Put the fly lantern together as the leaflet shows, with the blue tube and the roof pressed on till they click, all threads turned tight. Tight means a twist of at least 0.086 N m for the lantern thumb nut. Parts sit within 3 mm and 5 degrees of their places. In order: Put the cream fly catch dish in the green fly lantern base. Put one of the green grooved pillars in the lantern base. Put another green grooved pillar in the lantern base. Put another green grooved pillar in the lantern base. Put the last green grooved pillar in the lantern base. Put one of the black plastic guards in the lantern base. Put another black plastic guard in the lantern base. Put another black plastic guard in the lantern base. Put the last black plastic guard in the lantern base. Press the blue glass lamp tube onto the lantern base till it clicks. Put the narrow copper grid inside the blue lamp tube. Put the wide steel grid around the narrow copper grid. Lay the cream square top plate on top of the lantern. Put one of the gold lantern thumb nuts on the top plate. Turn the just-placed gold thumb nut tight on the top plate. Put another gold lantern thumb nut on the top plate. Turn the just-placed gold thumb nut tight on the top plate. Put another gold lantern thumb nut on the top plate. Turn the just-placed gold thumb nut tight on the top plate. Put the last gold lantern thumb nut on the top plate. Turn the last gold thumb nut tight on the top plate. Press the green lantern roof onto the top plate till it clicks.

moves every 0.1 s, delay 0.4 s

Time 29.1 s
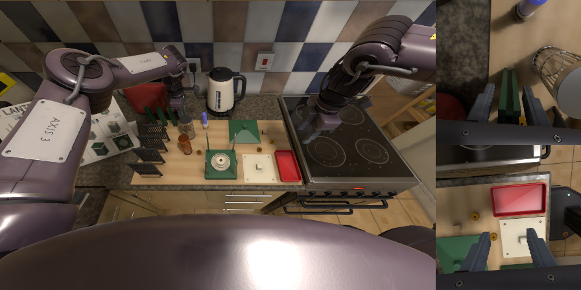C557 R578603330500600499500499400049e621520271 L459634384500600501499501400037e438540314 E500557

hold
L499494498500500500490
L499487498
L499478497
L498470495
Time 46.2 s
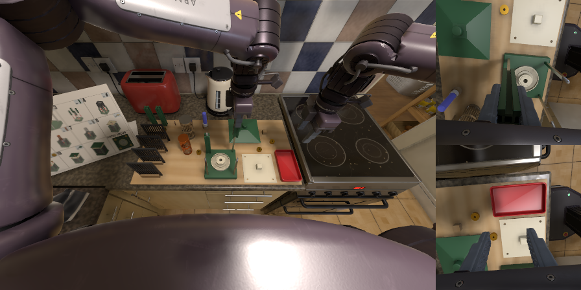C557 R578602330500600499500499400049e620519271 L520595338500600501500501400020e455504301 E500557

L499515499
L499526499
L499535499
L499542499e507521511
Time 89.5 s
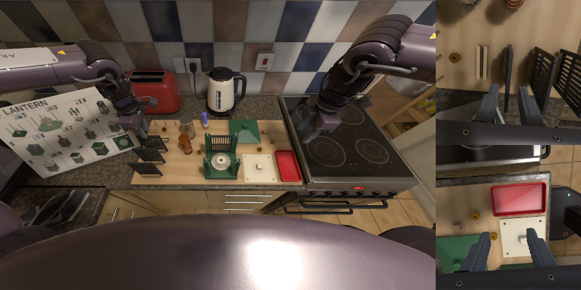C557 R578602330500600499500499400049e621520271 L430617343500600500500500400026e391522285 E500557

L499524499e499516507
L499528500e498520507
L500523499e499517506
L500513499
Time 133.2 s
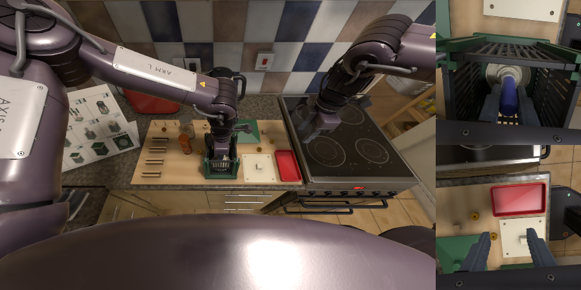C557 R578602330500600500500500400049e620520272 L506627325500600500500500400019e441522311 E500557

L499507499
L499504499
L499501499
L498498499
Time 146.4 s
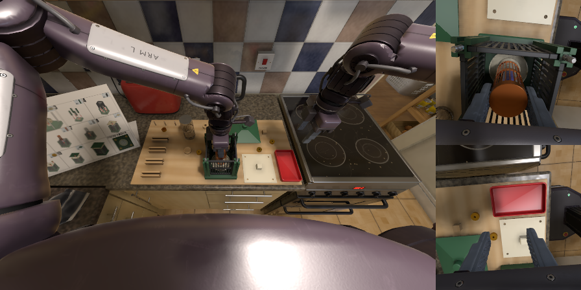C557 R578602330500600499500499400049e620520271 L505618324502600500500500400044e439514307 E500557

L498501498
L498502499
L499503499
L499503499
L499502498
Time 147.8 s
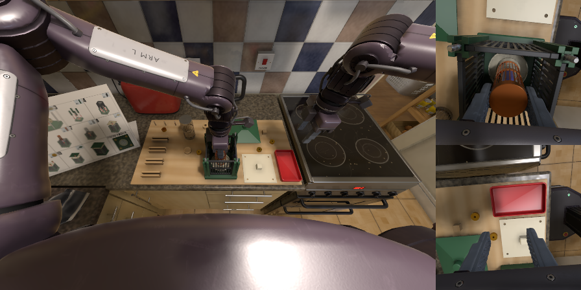C557 R578603330500600499500499400049e620520271 L505619324502600500500500400044e439515307 E500557

hold
hold
hold
hold
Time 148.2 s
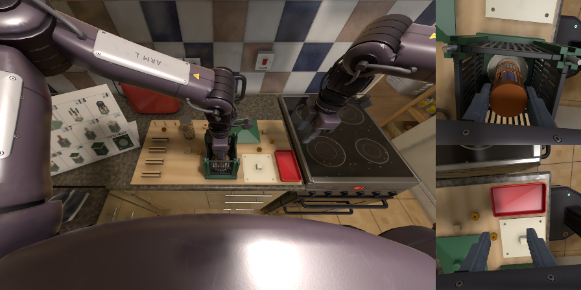C557 R578603330500600499500499400049e620520271 L505621324502600500500500400044e439516308 E500557

hold
hold
hold
L499494499
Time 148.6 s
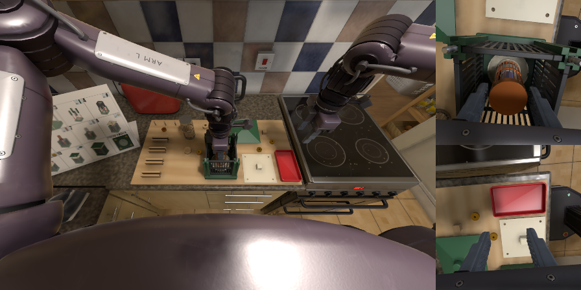C557 R578603330500600499500499400049e620520271 L505621324502600500500500400054e439516308 E500557

L498487499500500499522
L498477499
L497470500
L489469509500500501500e493483490
L480473519e490485490
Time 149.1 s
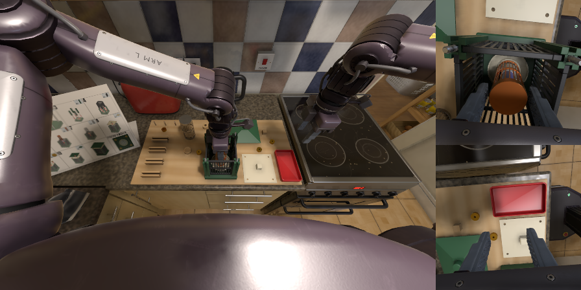C557 R578603330500600499500499400049e620519271 L505621324502600500500500400054e439516308 E500557

L472483528e487493493
L466495534e488499496
L464502537500500501500
L465505536
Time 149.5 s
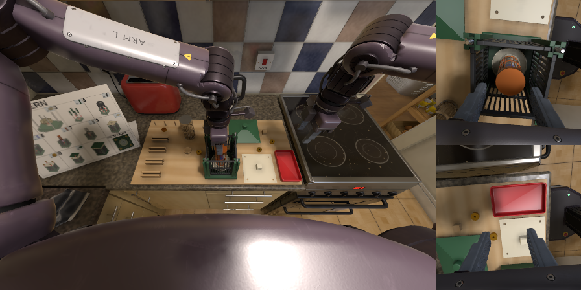C557 R578603330500600499500499400049e620520271 L503609326503600500500500400066e435510304 E500557

L465506535
L465507535
L466509534501500501500e497515508
L467512533e498522511
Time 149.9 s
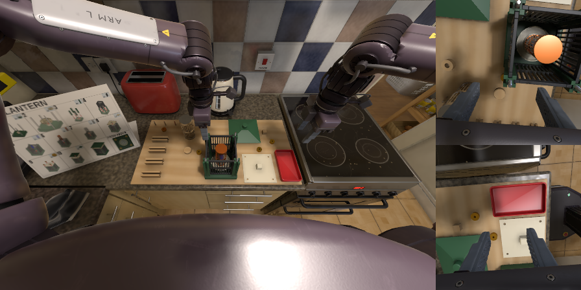C557 R578602330500600499500499400049e620519271 L490605341502600500500500400076e429508302 E500557

L472516527e499524512
L479518519e502520510
L489516510e503515507
L496512502e503513506
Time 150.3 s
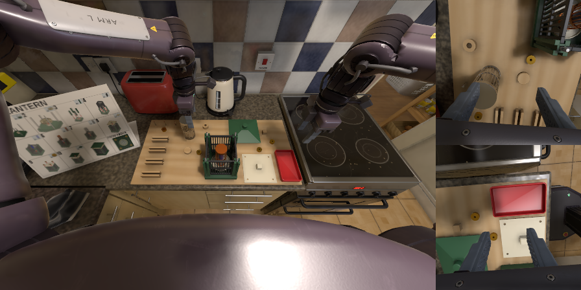C557 R578602330500600500500500400049e620520271 L475609357501600500499500400076e427512304 E500557

L499505499e502508504
hold
hold
hold
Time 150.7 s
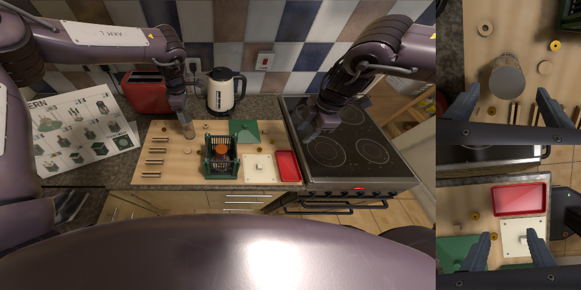C557 R578602330500600499500499400049e621520271 L466616366500600500499500400076e426520307 E500557

L500505499
L500510499500500501500
L499516499
L499519498500500500500
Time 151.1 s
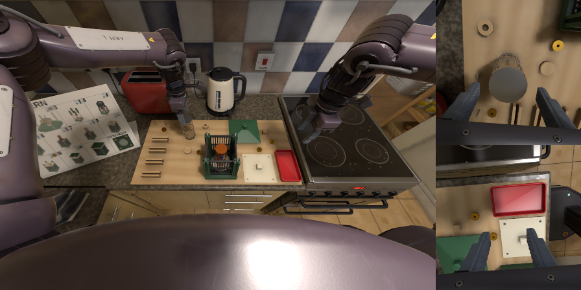C557 R578602330500600500500499400049e621520271 L466618367500600500499500400076e425522308 E500557

L499515498e500516505
L499509498e499515504
L499504499
L498501499
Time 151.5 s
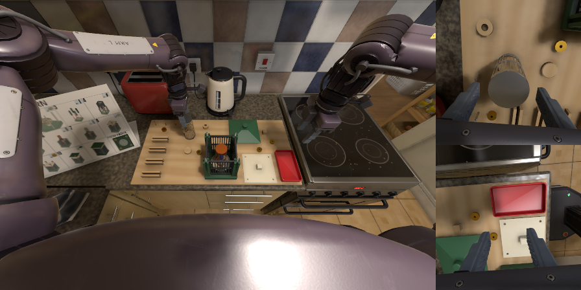C557 R578602330500600499500499400049e621520271 L466622367499600500499500400076e426524309 E500557

hold
L499500498500500500477
hold
hold
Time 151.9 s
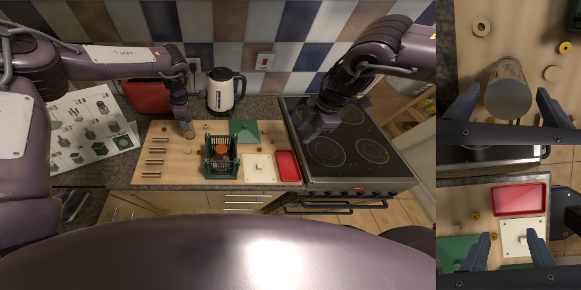C557 R578603330500600499500499400049e621520271 L466627367500600500499500400076e425529310 E500557

hold
hold
L499499498500500500493
hold
hold
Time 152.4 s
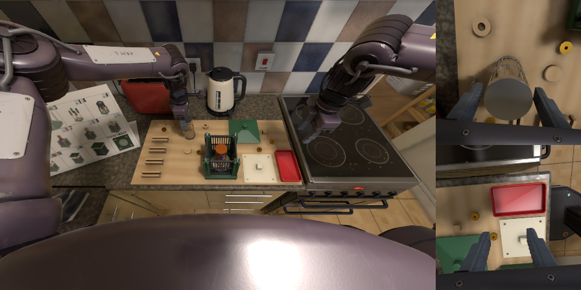C557 R578603330500600499500499400049e621520271 L466627367500600500499500400062e425529310 E500557

L499499499
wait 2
L499494499
L500487498
L504476496
L508467493
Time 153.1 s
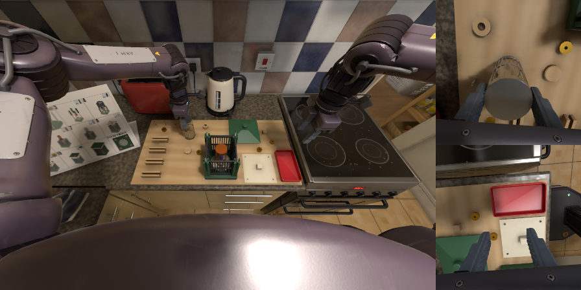C557 R578603330500600499500499400049e621520271 L466627367500600500499500400057e425529310 E500557

L517462489
L524460486
L529460484e517475494
L530460483e521471492
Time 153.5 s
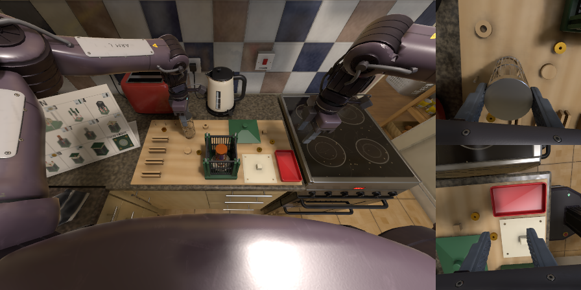C557 R578603330500600499500499400049e621520271 L468620366500600500499500400057e425526309 E500557

L530461482e522471490
L529461482e523473488
L529462480e524473486
L529465477e521477486
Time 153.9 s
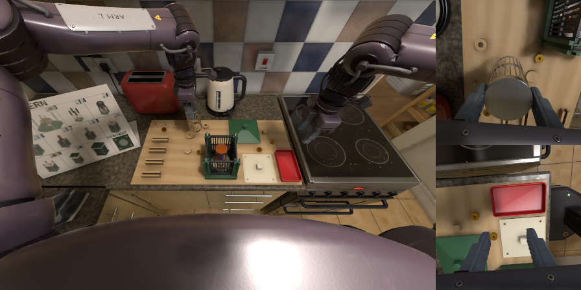C557 R578603330500600499500499400049e621520271 L479603360500600500499500400057e429517306 E500557

L527473470e514480486
L525482462e508483486
L520493456e499490491
L514503454e493498497
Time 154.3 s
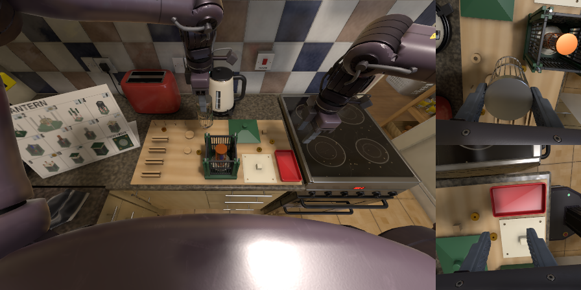C557 R578603330500600499500499400049e620520271 L492586352499600500499500400057e437504300 E500557

L510509460e493502501
L507511469
L503512482
L501510492
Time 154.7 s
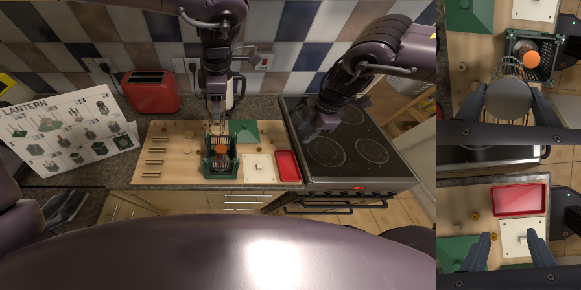C557 R578603330500600499500499400049e620520271 L503580336499600500499500400057e440496295 E500557

L500506497
L499501498
hold
hold
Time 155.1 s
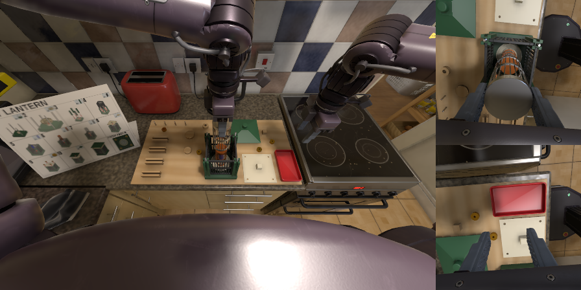C557 R578603330500600499500499400049e620519272 L506585325499600500499500400057e438497296 E500557

L498505499
L498512499500500499500
L498522499
L498531499
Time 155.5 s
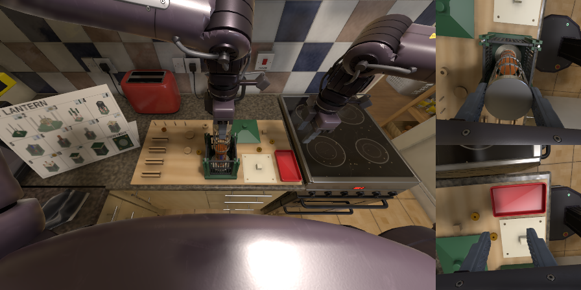C557 R578603330500600499500499400049e620519271 L506586324500600500499500400057e437498296 E500557

L499537499
L500539499e507517513
L499538498e508516511
L498534498
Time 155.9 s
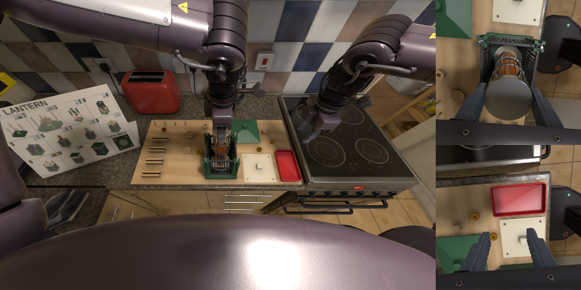C557 R578603330500600499500499400049e620519272 L505593324500600500499500400057e437501298 E500557

L498525498
L499514499
L499506499
hold
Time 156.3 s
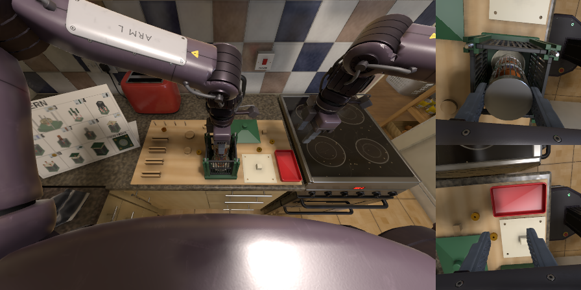C557 R578603330500600499500499400049e620519271 L506610324500600500499500400057e439508304 E500557

hold
hold
L498500499
L498502499501501500500
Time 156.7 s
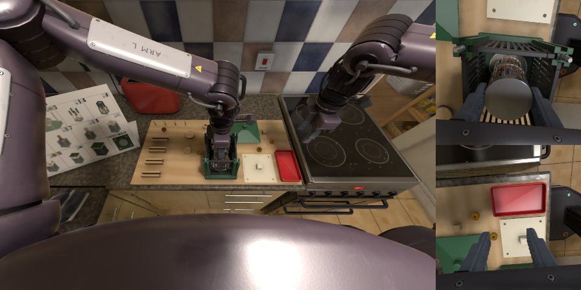C557 R578602330500600499500499400049e620519271 L506617324500600500499500400057e440513306 E500557

L499503499
L499504499
L499504499
L499503498
L499502499
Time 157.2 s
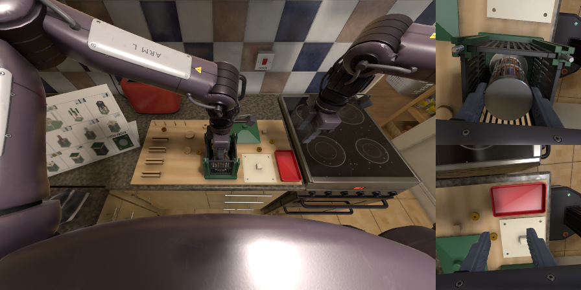C557 R578602330500600499500499400049e620519271 L505617324500600501499501400057e440513306 E500557

hold
hold
hold
hold
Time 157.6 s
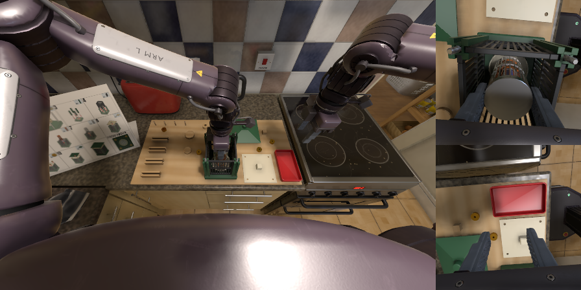C557 R578602330500600499500499400049e620519271 L505619324500600501499501400057e441514307 E500557

L499500498500500500510
L499500498500500500509
hold
L499499499
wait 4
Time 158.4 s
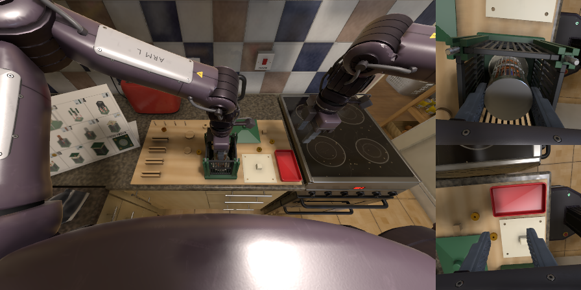C557 R578602330500600499500499400049e620519271 L505620324500600500499500400064e441514307 E500557

R496502498500500500492 L499493499
R492507496 L499486499
R487514494 L497476499
R481521493 L491468499
R476528491 L477471500e479483487
R472532489 L461479502e469486485
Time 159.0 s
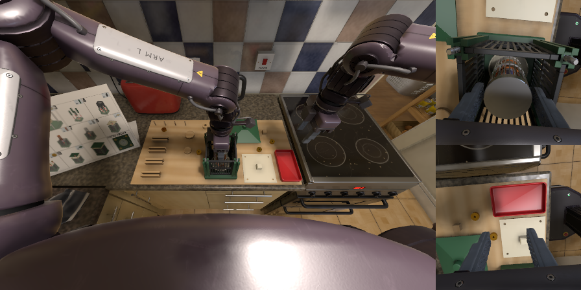C557 R577603330500600499500499400049e620520272 L505618324500600500499500400066e441514307 E500557

R469534488 L450488503e462493485
R469535489 L446495504e459498484
R471535490e486519525 L445498504e461501483
R473534490e486522525 L445498504e462503481
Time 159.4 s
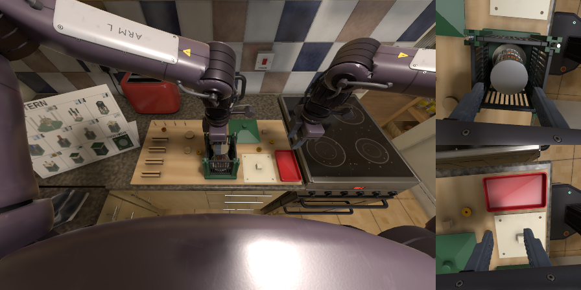C557 R570613327500600499500499400041e618522276 L501607325500600501499501400066e434507303 E500557

R478531491 L446498503e464504479
R483526492 L446498503e467505477
R490518495 L446498503500499501500e470506477
R496511498e497511505 L446498503e473507477
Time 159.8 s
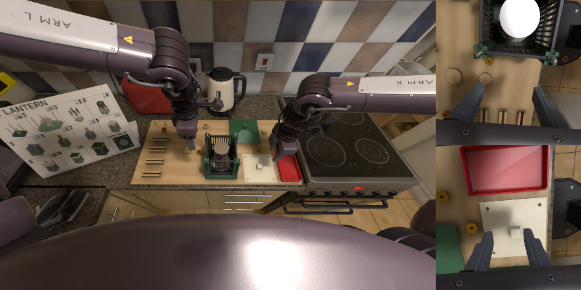C557 R557628323500600499500499400041e613527287 L479604327501600500498500400066e416505295 E500557

R500505499 L452498503e477507480
L460498503e483507484
L471498502e490505490
L483499501e495503495
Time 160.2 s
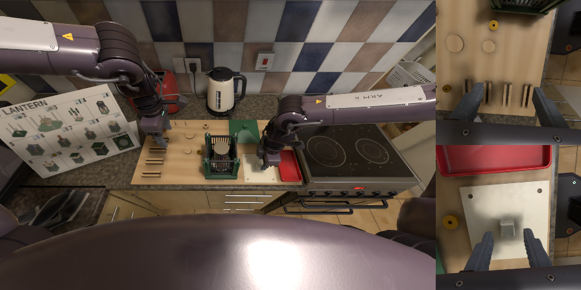C557 R550640320500600499500499400041e608533294 L455603329500600500499500400066e400508284 E500557

L493499500e499500499
R501500499500501500500 L498499499
hold
hold
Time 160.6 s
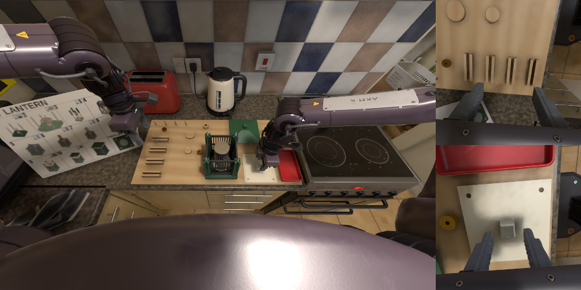C557 R550642320500600499500499400041e608535295 L437602331500600500499500400066e391511275 E500557

R500499498
hold
L502499498
hold
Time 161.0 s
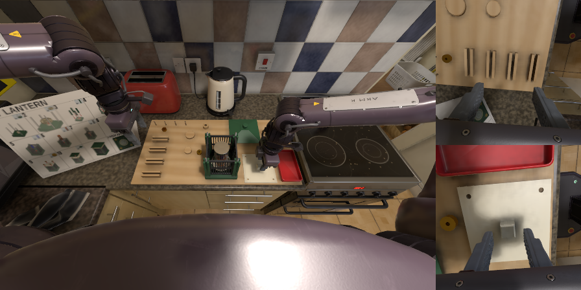C557 R550642320500600499499499400041e608535295 L434602331500600500499500400066e390511274 E500557

hold
L501500499
hold
hold
